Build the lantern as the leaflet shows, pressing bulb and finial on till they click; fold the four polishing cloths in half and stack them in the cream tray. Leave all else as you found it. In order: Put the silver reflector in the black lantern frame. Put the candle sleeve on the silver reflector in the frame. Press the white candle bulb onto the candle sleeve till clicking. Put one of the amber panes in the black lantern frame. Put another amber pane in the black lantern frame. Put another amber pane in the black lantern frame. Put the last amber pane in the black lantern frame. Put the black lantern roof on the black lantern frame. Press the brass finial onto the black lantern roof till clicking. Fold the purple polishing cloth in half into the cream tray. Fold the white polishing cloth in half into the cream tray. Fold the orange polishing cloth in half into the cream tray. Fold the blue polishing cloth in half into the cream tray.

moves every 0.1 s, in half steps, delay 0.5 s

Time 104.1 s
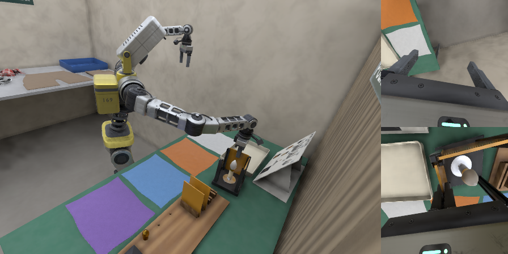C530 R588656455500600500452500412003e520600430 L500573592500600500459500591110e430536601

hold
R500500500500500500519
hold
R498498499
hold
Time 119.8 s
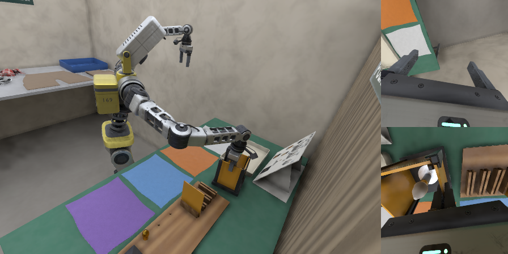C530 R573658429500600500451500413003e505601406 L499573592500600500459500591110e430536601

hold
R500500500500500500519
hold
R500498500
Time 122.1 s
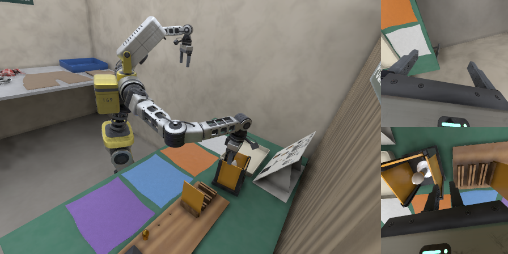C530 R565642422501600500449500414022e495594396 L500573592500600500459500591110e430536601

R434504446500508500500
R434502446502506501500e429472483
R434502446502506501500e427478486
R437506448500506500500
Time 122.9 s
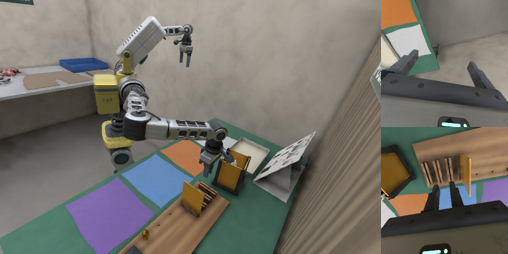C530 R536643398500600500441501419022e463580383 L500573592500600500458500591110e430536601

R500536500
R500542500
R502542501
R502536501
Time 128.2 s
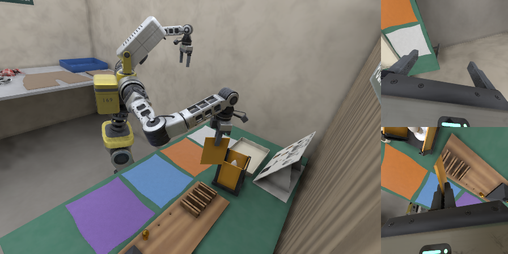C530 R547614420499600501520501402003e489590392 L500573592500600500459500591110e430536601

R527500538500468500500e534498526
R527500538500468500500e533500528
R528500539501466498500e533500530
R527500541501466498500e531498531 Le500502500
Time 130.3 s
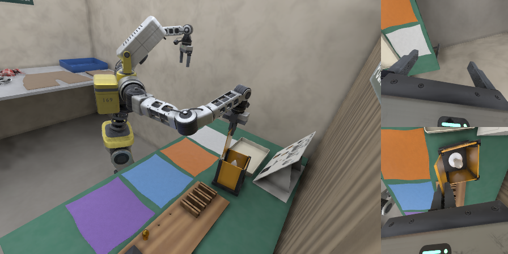C530 R568619449500600501588500452003e510588412 L500573592500600500459500591110e430536602

R500510500
R500510500
R500510500
R500510500
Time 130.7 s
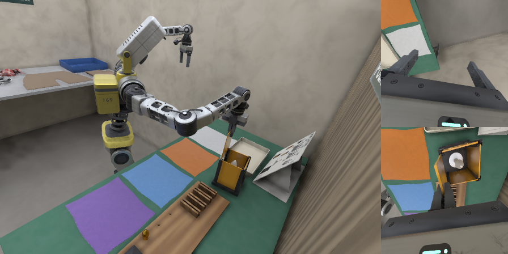C530 R567621449500600501588500452003e510589411 L500573592500600500459500591110e430536602

R500512500
R500512500
R500510500
R500510500
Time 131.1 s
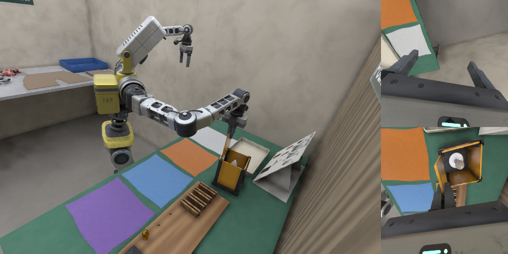C530 R567623449500600501588500452003e510589411 L500573592500600500459500591110e430536602

R500510500
R500510500
R500510500
R500512500
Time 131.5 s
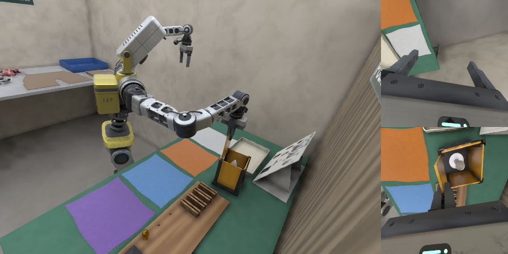C530 R567626449500600501588500452003e509590410 L500573592500600500459500591110e430536602

R500512500
R500510500
R500510500
R500510500
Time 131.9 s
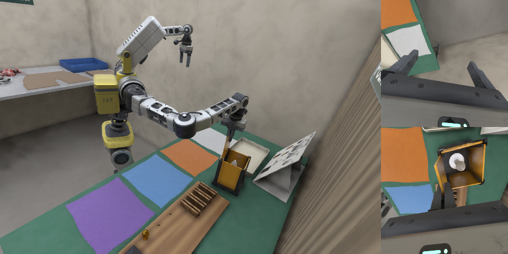C530 R567628449500600501588500452003e509591410 L500573592500600500459500591110e430536602

R500510500
R500510500
R500512500
R500512500
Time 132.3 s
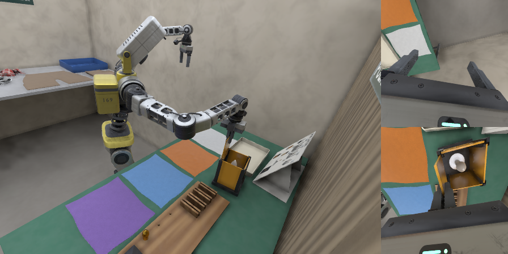C530 R567631449500600501588500452003e509592409 L500573592500600500459500591110e430536602

R500510500
R500510500
R498510499
R498510499
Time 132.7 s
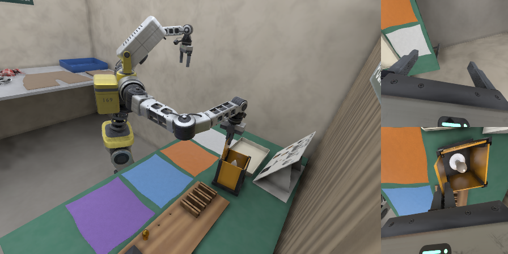C530 R567633449500600501588500452003e508592409 L500573592500600500459500591110e430536602

R500510500
R502510501
R500510500
R500510500
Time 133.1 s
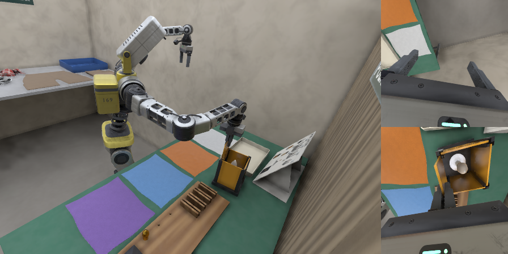C530 R567636449500600501588500452003e508593409 L500573592500600500459500591110e430536602

R500510500
R500512500
R500512500
R500510500
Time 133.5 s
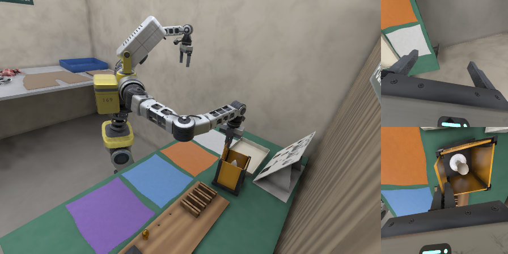C530 R567638449500600501588500452003e508594409 L500573592500600500459500591110e430536602

R500510500
R500510500
R500510500
R500510500
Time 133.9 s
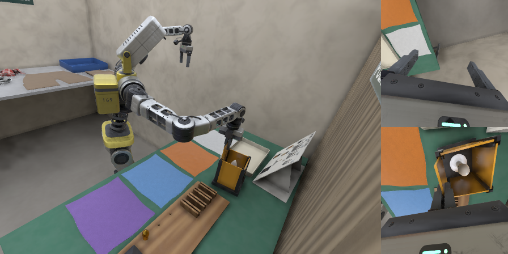C530 R567641449500600501588500452003e508594409 L500573592500600500459500591110e430536602

R500512500
R500512500
R500510500
R500510500
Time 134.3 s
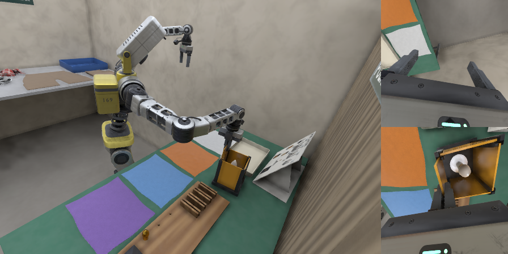C530 R567643449500600501588500452003e508595408 L500573592500600500459500591110e430536602

R500510500
R498510499
R500510500
R500512500
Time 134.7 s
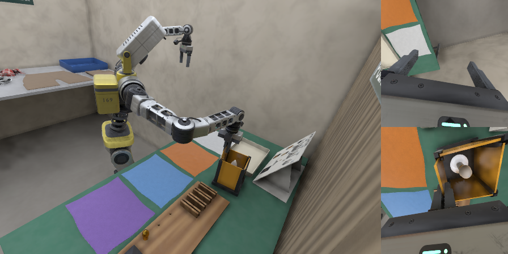C530 R567646449500600501588500452003e508596408 L500573592500600500459500591110e430536602

R500512500
R500510500
R500510500
R500510500
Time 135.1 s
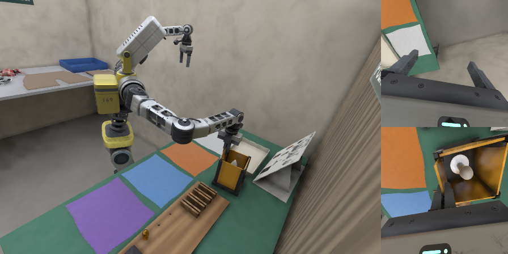C530 R567648449500600501588500452003e507596408 L500573592500600500459500591110e430536602

R499510502
R499510502
R500510500
R500510500
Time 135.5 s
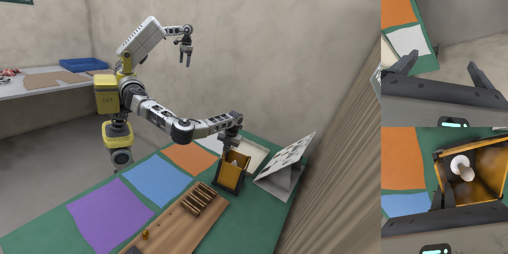C530 R567651449500600501588500452003e507597408 L500573592500600500459500591110e430536602

R500510500
R500510500
R500512500
R500512500
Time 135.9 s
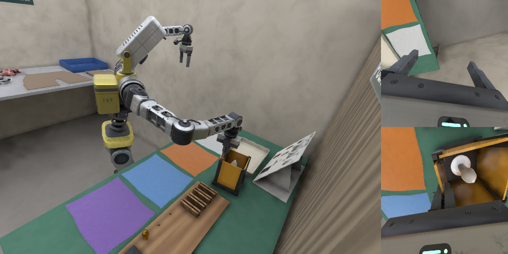C530 R567653449500600501588500452003e507598408 L500573592500600500459500591110e430536602

R500510500
R500510500
R500510500
R500510500
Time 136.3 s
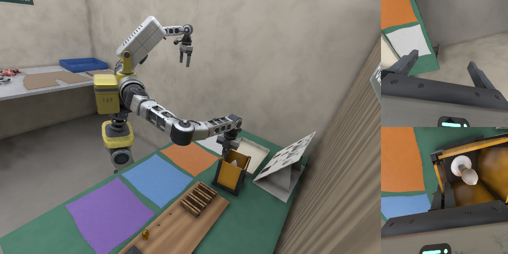C530 R567655449500600501588500452003e507598408 L500573592500600500459500591110e430536602

R500508500
hold
R500506500500500500500
R500500500
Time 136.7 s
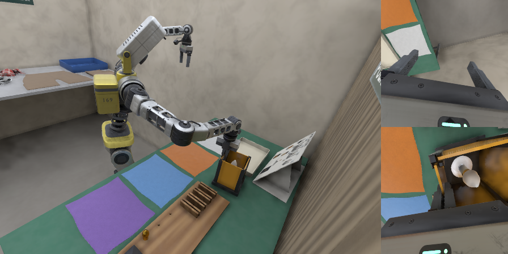C530 R567658449500600501588500452003e507599409 L500573592500600500459500591110e430536602

hold
hold
hold
hold
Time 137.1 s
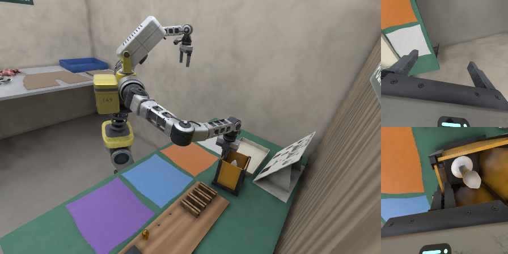C530 R567658449500600500588500452003e508599409 L500573592500600500459500591110e430536602

hold
R500500500500500500519
hold
hold
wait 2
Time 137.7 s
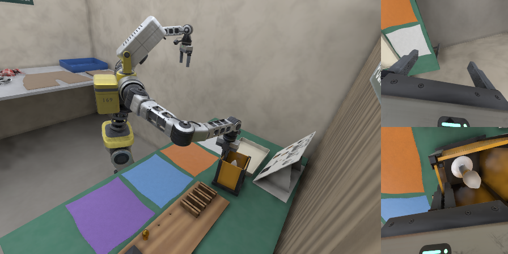C530 R567658449500600500588500452003e507599409 L500573592500600500459500591110e430536602

hold
R500486500500500500526
R500472500
R498462499
R499454497
R494444490
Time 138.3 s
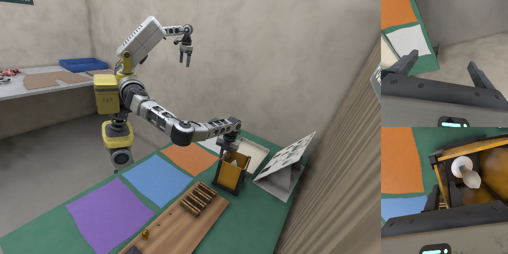C530 R567658449500600500588500452022e507599409 L500573592500600500459500591110e430536602

R484440479
R465460460
R451484440
R442498428
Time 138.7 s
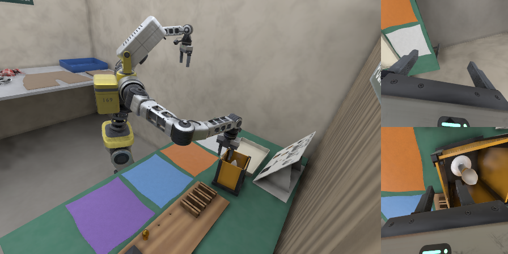C530 R567652449500600500588500452048e507597408 L500573592500600500459500591110e430536602

R440502427
R440504427
R443504426
R445506423499502502500
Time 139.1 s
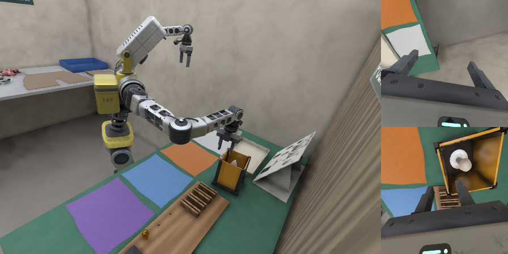C530 R562642442500600500588500452048e500594401 L500573592500600500459500591110e431536602

R446508421499504502500
R448506422500504500500
R449506420500504500500e428484480
R449506420500504500500e428486485
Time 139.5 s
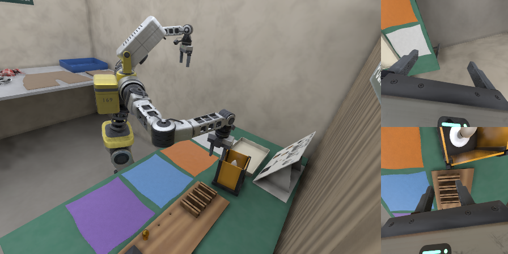C530 R549642426501600500588500452048e484589389 L500573592500600500459500591110e431536602

R449508420500504500500e432488489
R448508422500504500500
R448508422499504502500
R447506419499504502500
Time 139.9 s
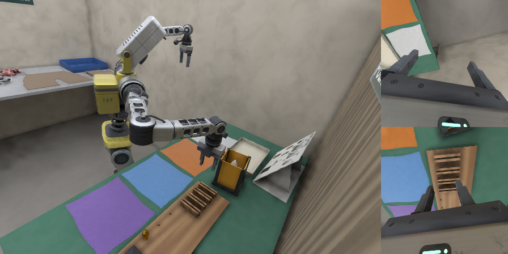C530 R537644409500600500586500450048e467585384 L500573592500600500459500591110e431536602

R447506419500504500500
R449508420500504500500e452496503
R448508422e457504503
R448506422500504500500
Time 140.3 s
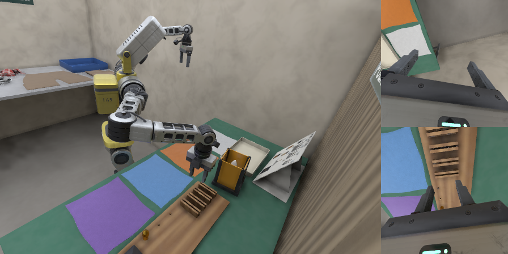C530 R526645392501600500585500447048e453581382 L500573592500600500459500591110e430536602

R449506420
R449508420500504500500
R448508422499504502500
R448506422499504502500e482508504
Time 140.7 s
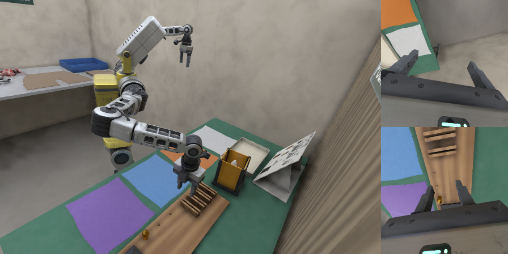C530 R514647374500600500583500445048e442580383 L500573592500600500458500591110e430536602

R449506420498504499500e488514500
R447508419500504500500e496514500
R448508422500504500500e504512498
R449510423e512516495
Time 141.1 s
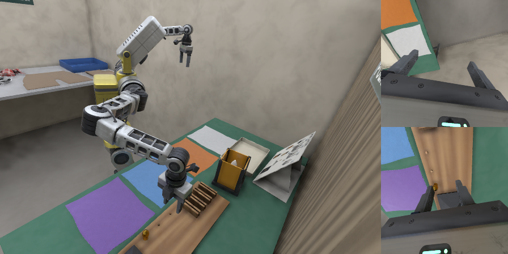C530 R502649357500600501582500442048e436580384 L500573592500600500459500591110e430536602

R450514426497504501500e517520494
R459528435
R467540449
R477538464
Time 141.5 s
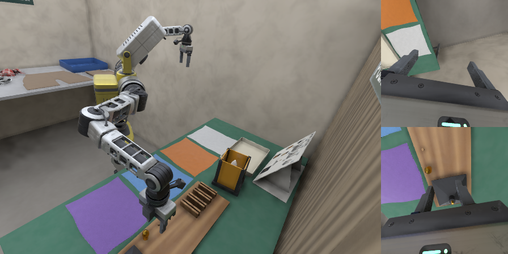C530 R490650340500600501580501440048e435583384 L500573592500600500459500591110e430536602

R486526476
R493514489
hold
hold
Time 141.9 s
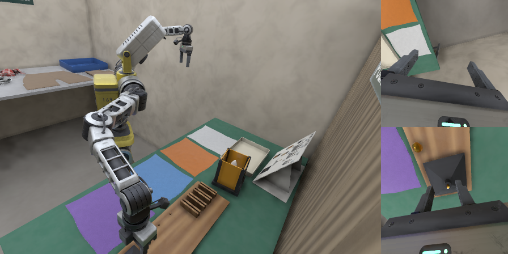C530 R480655325500600500579500438048e440589382 L500573592500600500459500591110e430536602

hold
R500510500
R500522500
R501536498
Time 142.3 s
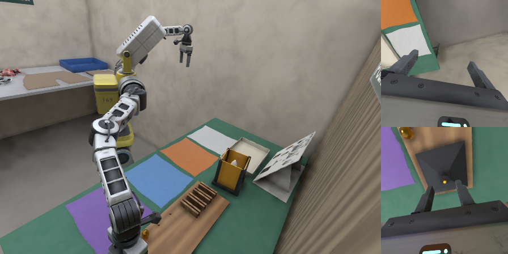C530 R478660320500600500579500438048e443592382 L500573592500600500459500591110e430536602

R501546498
R500548500
R500546500
R500534500
